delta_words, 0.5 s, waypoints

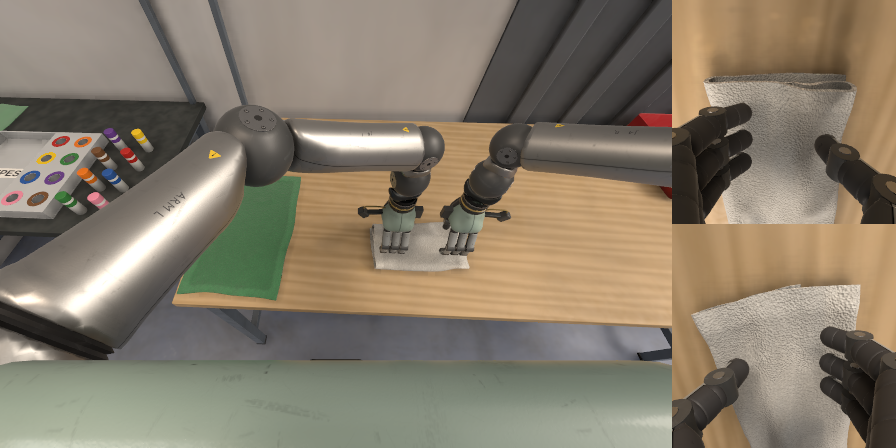R 304 639 365, 0 100 0, -4 0 -100, 57, tips 0 -38 145, 23 37 147, 0 37 147, -23 37 147. L 147 640 369, 0 100 0, 6 0 100, 50, tips 0 34 145, 23 -34 147, 0 -33 146, -23 -34 147. Base. Head 0 57. Camera 1498, 0 84 54, 100 0 0

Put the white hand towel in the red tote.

R left 1 up 31 away 1 tipaway 0 open 12t500493500i500505500m500506500r500505500 L up 31 tipaway 0 open 24t500512500i500489500m500489500r500489500
